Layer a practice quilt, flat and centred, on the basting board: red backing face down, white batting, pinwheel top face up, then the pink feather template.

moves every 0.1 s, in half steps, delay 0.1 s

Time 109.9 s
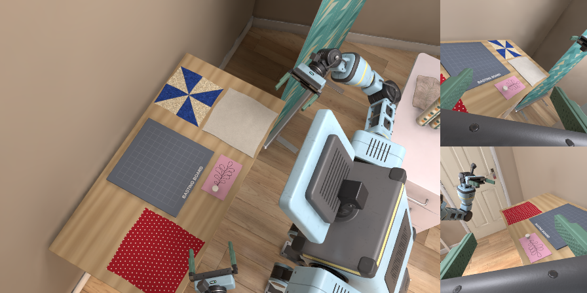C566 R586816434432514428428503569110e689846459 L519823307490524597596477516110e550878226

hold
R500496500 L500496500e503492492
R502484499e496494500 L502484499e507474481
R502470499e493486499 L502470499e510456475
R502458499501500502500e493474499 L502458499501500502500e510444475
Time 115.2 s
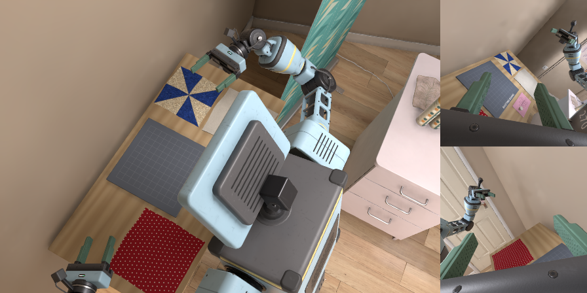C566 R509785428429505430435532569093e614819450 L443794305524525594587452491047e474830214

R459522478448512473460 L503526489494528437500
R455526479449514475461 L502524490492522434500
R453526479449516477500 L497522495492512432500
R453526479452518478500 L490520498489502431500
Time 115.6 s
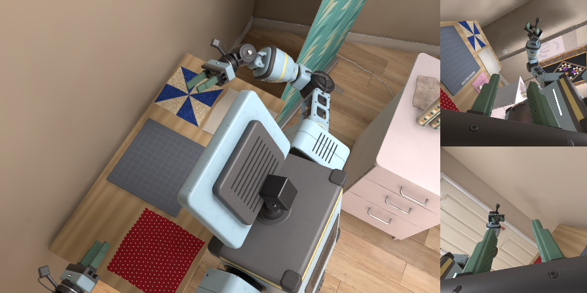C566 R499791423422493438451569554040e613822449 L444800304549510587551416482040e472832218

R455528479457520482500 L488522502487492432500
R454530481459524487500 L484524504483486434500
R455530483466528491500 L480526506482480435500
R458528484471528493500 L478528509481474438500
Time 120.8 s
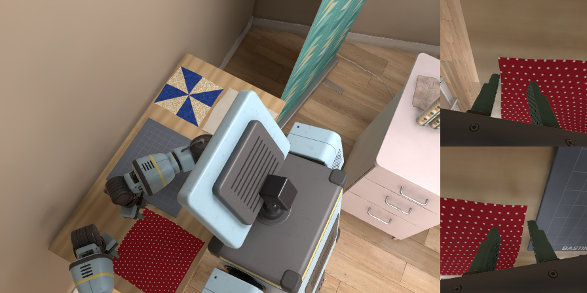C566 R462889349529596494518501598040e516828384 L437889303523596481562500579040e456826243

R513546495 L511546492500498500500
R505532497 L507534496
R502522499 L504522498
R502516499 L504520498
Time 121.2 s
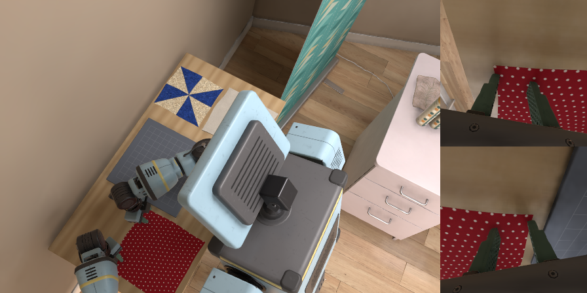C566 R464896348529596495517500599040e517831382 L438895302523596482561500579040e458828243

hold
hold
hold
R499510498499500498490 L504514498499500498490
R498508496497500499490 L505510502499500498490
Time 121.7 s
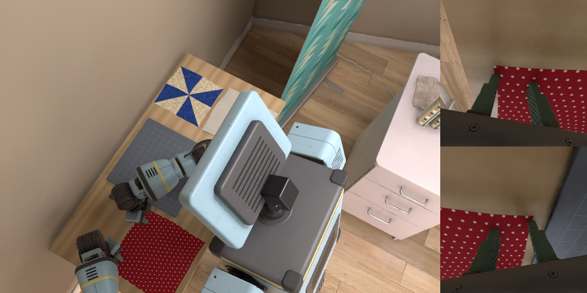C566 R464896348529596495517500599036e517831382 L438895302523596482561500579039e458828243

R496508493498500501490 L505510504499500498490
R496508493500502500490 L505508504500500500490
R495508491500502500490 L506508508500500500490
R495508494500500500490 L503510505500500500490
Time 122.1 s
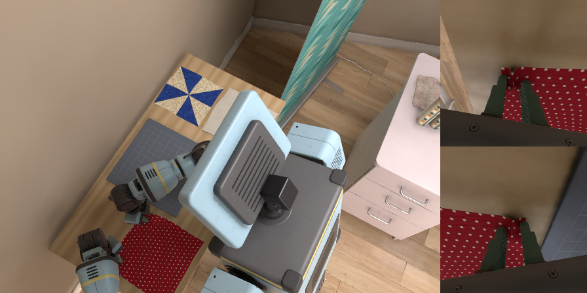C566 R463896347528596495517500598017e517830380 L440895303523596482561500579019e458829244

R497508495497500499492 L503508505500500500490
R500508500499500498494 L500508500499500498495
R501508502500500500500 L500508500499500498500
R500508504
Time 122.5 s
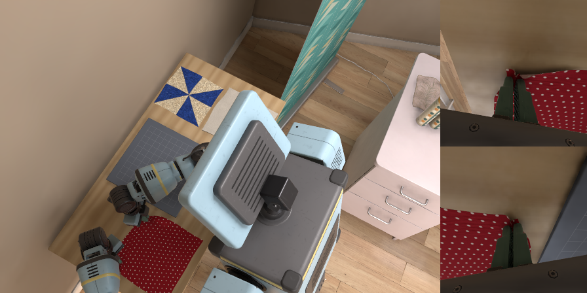C566 R463896345528596495517501599002e516830379 L440895304523596482561500579004e457829244

hold
hold
R500500504503500501500 L500504496499500503500
R501490506504500503500 L498494496500500504500
R499468507506500508500 L496472497505500509500
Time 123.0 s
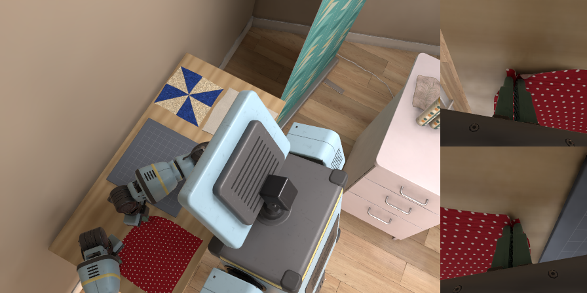C566 R463895346527596495517500599002e517831381 L440895304522596483561500579003e458829243

R496444509508500516500 L493448499508500516500
R492424511512500523500e498476553 L488430502510500524500e497462463
R490414512516502526500e495466550 L484416504513500529500
R489406513517502527500 L482406505514500531500
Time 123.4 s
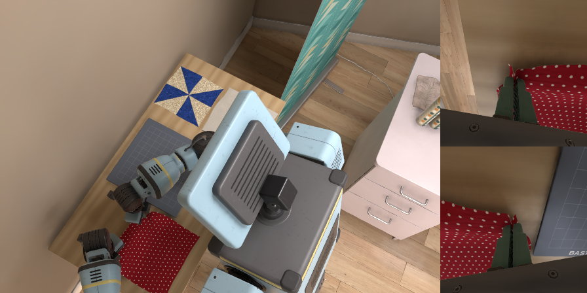C566 R461880347511599503518495598002e517826391 L438880305506599491561503579003e457822236

R487404514518500529500 L482404505514498531500
R485402515519500531500 L480402506516498530500
R484402513518500531500e489430526 L480402506514500531500
R485402515518502529500e486410525 L480400506514500531500
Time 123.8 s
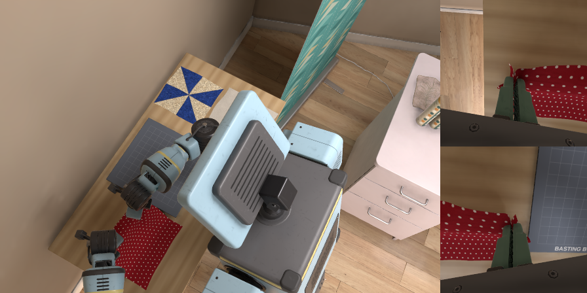C566 R457859349487598515520487597002e515815398 L435859307483598504560508580003e457814230

R486402516518502529500e489408522 L481400508515500533500
R490410523518500529500e496428522 L483410516515500533500
R490414537518500531500e505430531 L484416529515498533500
R490430559518502531500e515432546 L487430552514498531500
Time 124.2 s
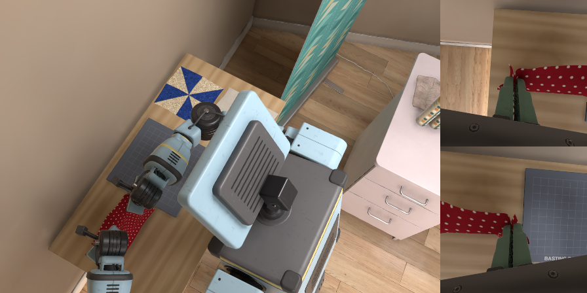C566 R454839353465590527524481595002e514798403 L431839311460590515557512581004e457808228

R494446580518502529500e524448559 L490444571514500531500
R496462592517502527500 L491462582513500529500
R497474597516502526500 L494474587514498527500
R496486599514500522500 L493486590513498525500
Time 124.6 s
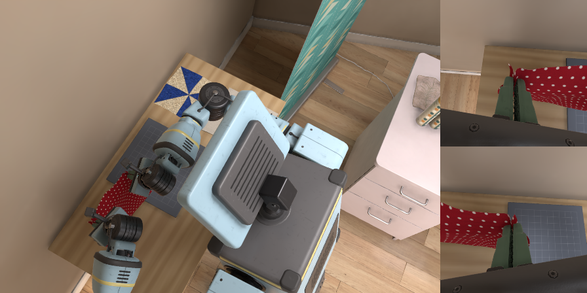C566 R453830371447576537529475593002e520791417 L430830329443578525555514582004e452809242

R496498599512500519500 L492498592509498522500
R497504601512502519500 L492502592509498522500
R497504601510502519500 L492504592509498522500
R497504601510502519500e557520558 L494504591508498520500
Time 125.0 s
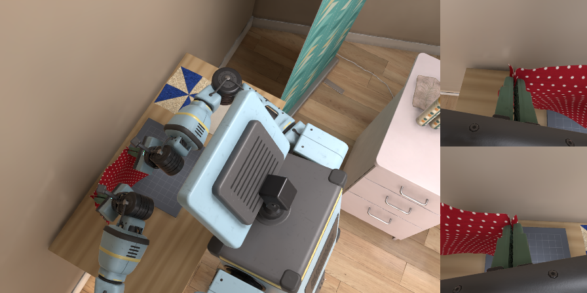C566 R452830391436565542532473591002e531792431 L429830350431566530552516584004e450812260

R497504601512502519500 L495504593508498520500
R498504600512502519500 L494504591511498521500
R498506600511502521500 L494504591511498521500
R498504600511502521500 L494502591508500520500
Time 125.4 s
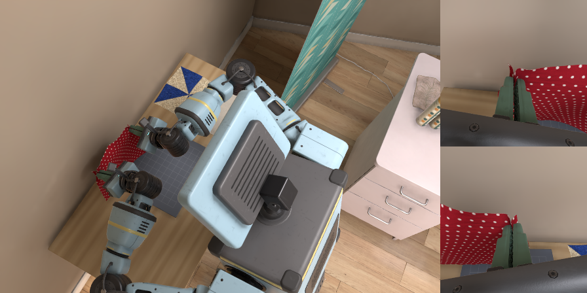C566 R451831412428551547537471588002e544796442 L428831370422552535549517585004e452815278

R498502600510502519500 L494502591508500520500
R498502596511502517500 L494502587510498519500
R499502589511502517500 L494502580509498518500
R500502570507502514500 L496502561507498514500
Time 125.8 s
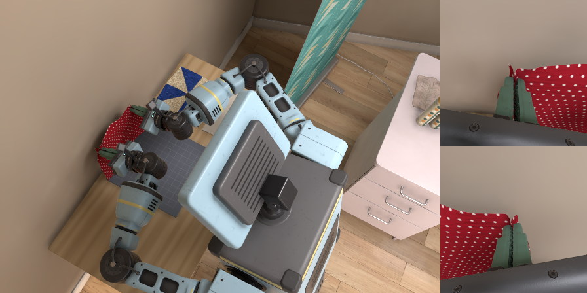C566 R450831432422537550541470586002e555799448 L427832390416539538547518587004e457816294

R500502547505500509500 L495500539506498511500
R500500525 L495500516
R501500511501502502500 L496500502
hold
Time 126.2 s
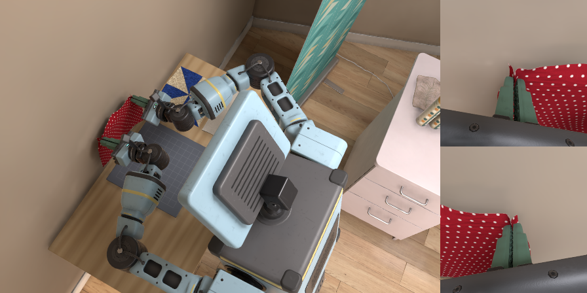C566 R450832437420533550541470586002e558800450 L427832395414534539546517587004e459817299

hold
hold
hold
hold
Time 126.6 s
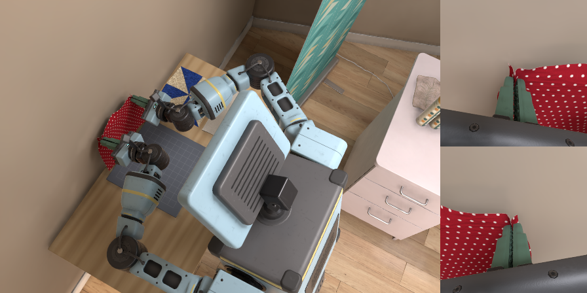C566 R450832437420533550541470586002e559800450 L427832396414534539546517587004e459817299

hold
hold
hold
hold
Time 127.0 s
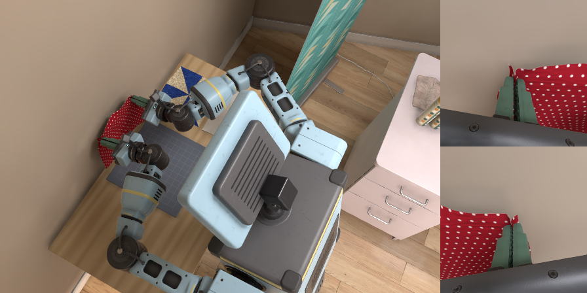C566 R450832437420533550541470586002e559800450 L427832396414534539546517587004e459817299

hold
hold
hold
hold
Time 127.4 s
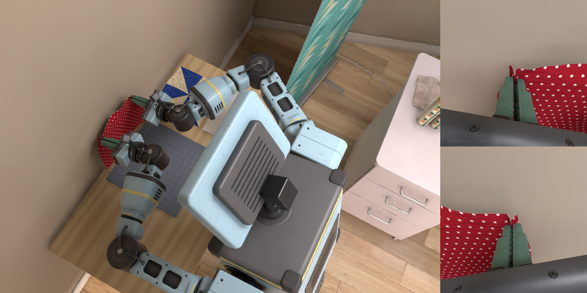C566 R450832437420533550541470586002e559800450 L427832396414534539546517587004e459817299

hold
hold
R512506501503504501500 L505504493501498502500
R522516495 L518510486
R536528488504504503500 L530520480500498504500
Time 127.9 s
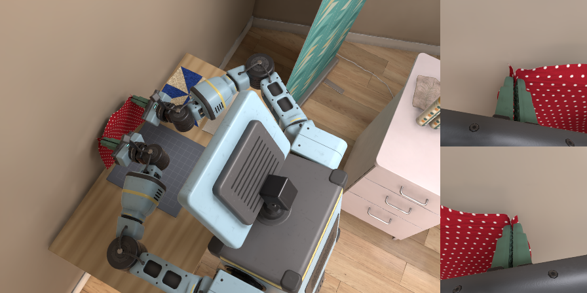C566 R451833437420532551542469585002e559802450 L429833395414533539546517587004e459818298

R547534482503504505500 L542530476501498506500
R554544478503504505500 L550542471503498505500
R559548476503502505500 L555548467503498505500
R564554471504502507500e522532502 L560554464503498505500
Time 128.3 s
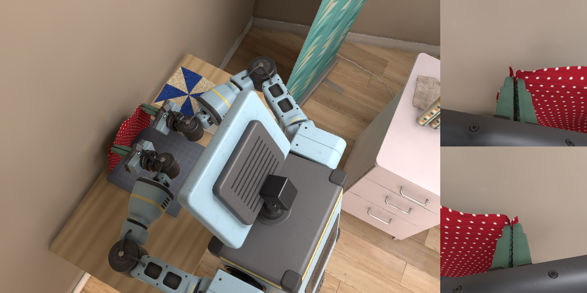C566 R461841432420529552544469584002e564808451 L439840390413530540546517587003e461825295

R567556469504502507500 L564556462504498507500
R569558468504502507500 L564558462502498508500
R567558469504502507500 L564558462502498508500e519536497
R567562472504504507500 L563560465504498507500
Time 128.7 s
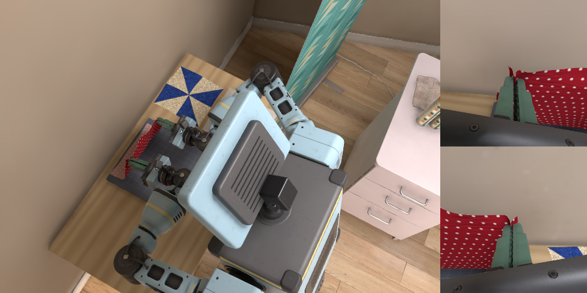C566 R476854424418523553545469584002e568817450 L453853383412524540545518588003e464833294

R565564473505504506500 L561562466504498507500
R564564471505502506500 L560564464503498505500
R561562470504502507500e510546484 L558562465504498507500
R553556477504502507500e505540484 L549556470504498507500
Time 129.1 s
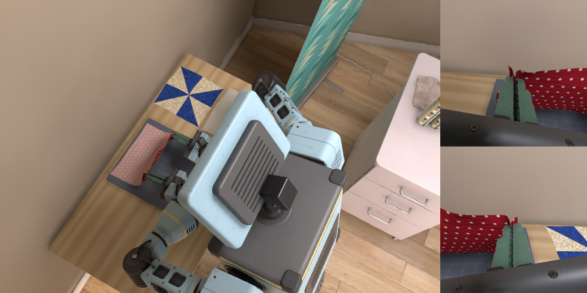C566 R489868417418518554547469583002e571828447 L467867376411519541544517588003e471843293

R543548482504502507500 L541548474503498505500e538550487
R532536488503502505500 L528536481501498506500e535548481
R521524493502502504500 L518524486e525532487
R511512499 L508512494501498502500e512514493
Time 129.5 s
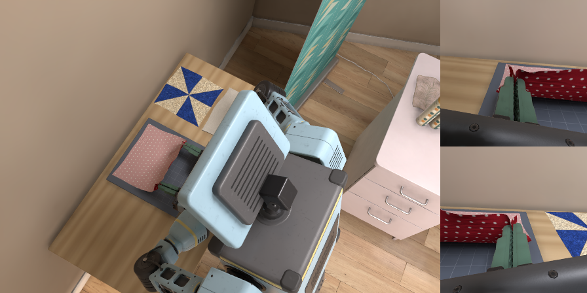C566 R497877413417513554548469582002e572834444 L475876371410514541543518588003e477852290

R504502503
hold
hold
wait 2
R506502499 L501502493
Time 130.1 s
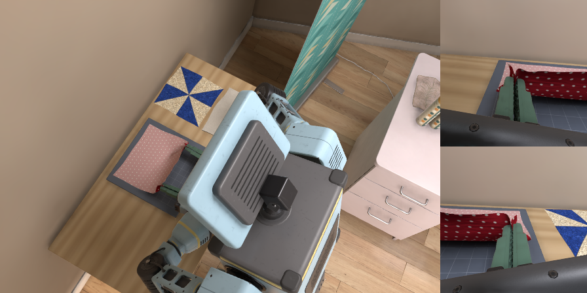C566 R498878412417513554549469582002e572834444 L476877371410514541543517589003e478852290

R512504496501500502538 L508504489500498500536e511514490
R517504493 L514506484e518522486
R520504492500500500500e519512497 L517506484e518522486
R514504493e523514497 L514504488501498502500e517518489
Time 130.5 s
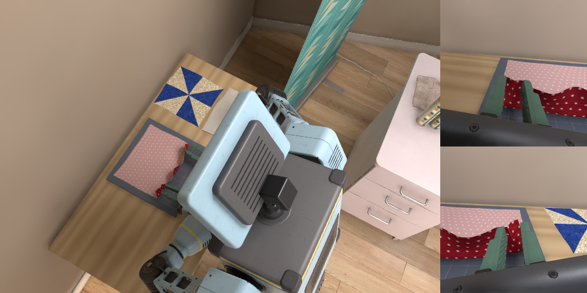C566 R502879411416512554548469582035e574836444 L479878368410514541543517589036e481856287

R510502497e519510497 L508500494e513514491
R508498498 L506498495e511512490
R512496496499500498500 L511496492499500498500e511514487
R526490493498500496500 L521490484497500495500e518518482
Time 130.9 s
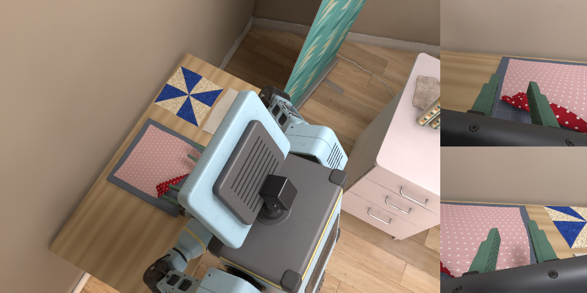C566 R504879410417513554548469582040e577837443 L481878367409514540542517589039e483859285

R535484493496500493500 L529486482496500493500e523522479
R527484508492500489500 L529484499494502489500e527522488
R512486532486498487500 L519484524493504483500e530520500
R491490557478498484500 L506490551493506474500e530512518
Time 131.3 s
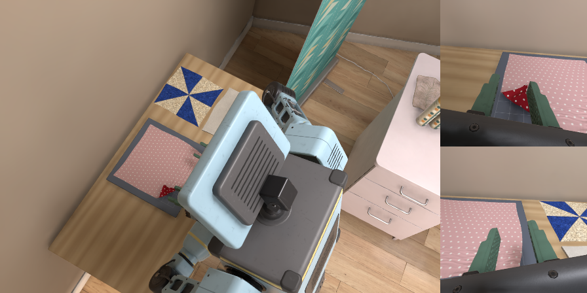C566 R509875412418523552545471584040e584832448 L486875367412524540545517588039e489864282

R476496571474498480500 L496496570491508471500e521500536
R471500574473498478500 L494502575490508469500e512490544
R474506570473498478500 L495506573490508469500
R477508568473498478500 L495506568492508468500
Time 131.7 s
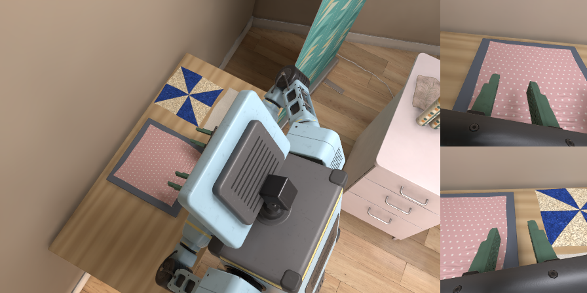C566 R504876428422545544541482590040e593816454 L485875382422546542553511584039e493862291

R476508567472498476500 L497506567492510468500
R477506564470498477500 L496506565493510470500
R478504561472498481500 L497506563491508471500
R482504548478498484500 L498504548492506477500e496474540
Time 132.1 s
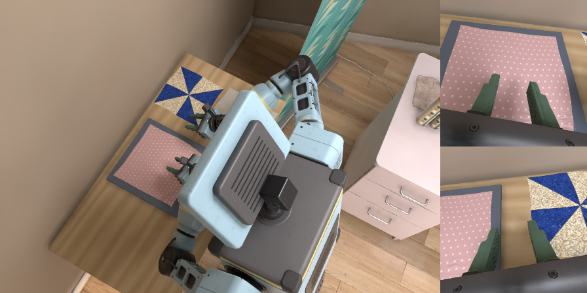C566 R499877443431565531538495593040e598806456 L484876397438565543560503580039e494858302

R489502531485500490500 L499502532496504484500e492480527
R496502514495500494500 L499500516
hold
R500500500500500500500
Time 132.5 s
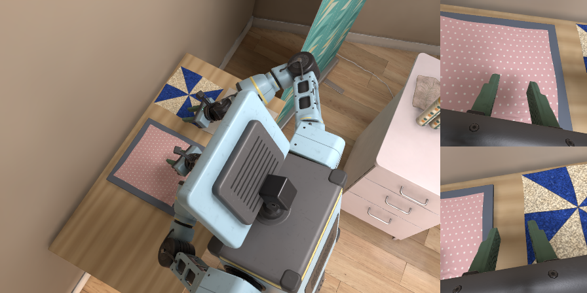C566 R497877447434570527537499593040e598804456 L484877401444570543561500579039e494856305

hold
hold
B498496497
B496490492
L503500501 B493483486
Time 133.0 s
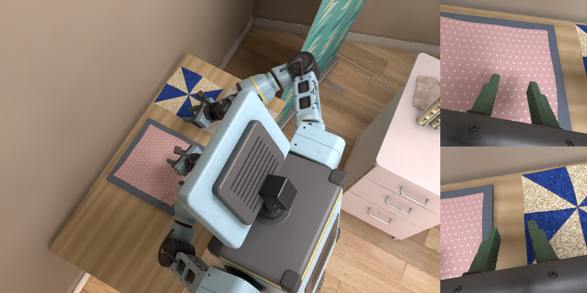C566 R498877448435570527538499593040e601804457 L485877402444570544562500579039e495856307

B491477481
B489473477
B487470474
L500500500 B486467472
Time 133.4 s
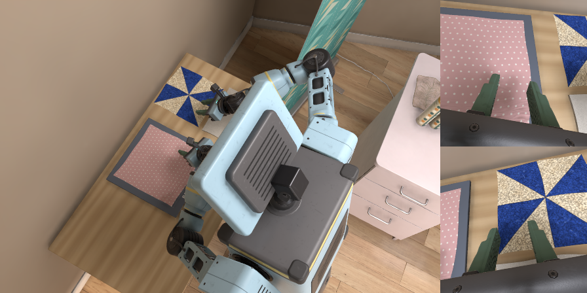C566 R516877459436570531544500590040e620804462 L500877415447570547567500575039e505856320

B486467472
B487469473
B488471475
B490475478
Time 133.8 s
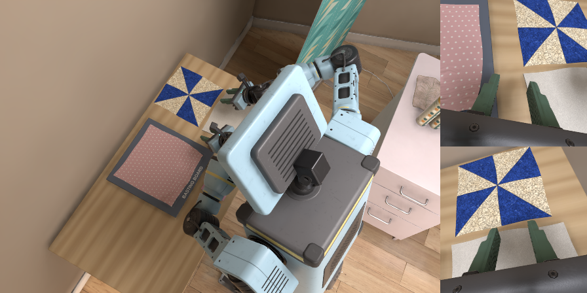C566 R541877473439570536551500586040e645804467 L522877430451570551573501569039e517856335

B492481483
B495487488
B497493494
hold
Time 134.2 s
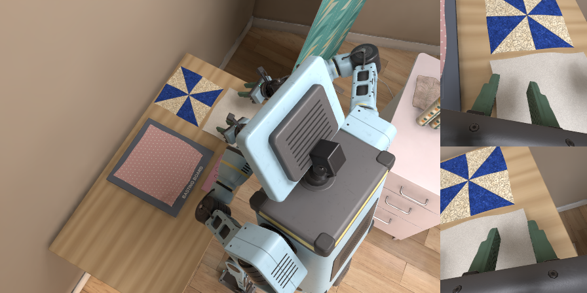C566 R556877479441570539555500584040e656804468 L534877437453570554576501565039e524856341

hold
hold
hold
hold
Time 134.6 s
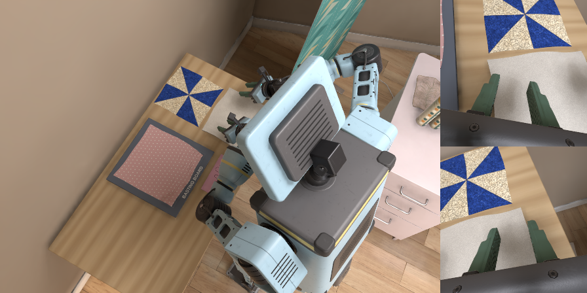C566 R555877479441570539555500583040e656804468 L533877437453570554576500565039e524856341

R488510504 L489510506
R475522510 L478522511
R460536517 L463536518
R451546522 L456544523
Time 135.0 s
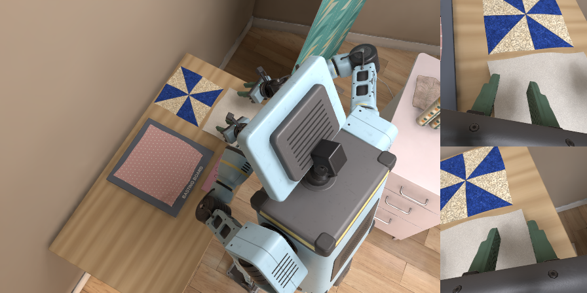C566 R552881481441570539555500584040e650806469 L530880439453570554576501565039e523855341

R449548523500498500500 L455546524500502500500
R454544520 L460544520
R469538512 L473538514502502499500
R485532507498500501500 L486532509
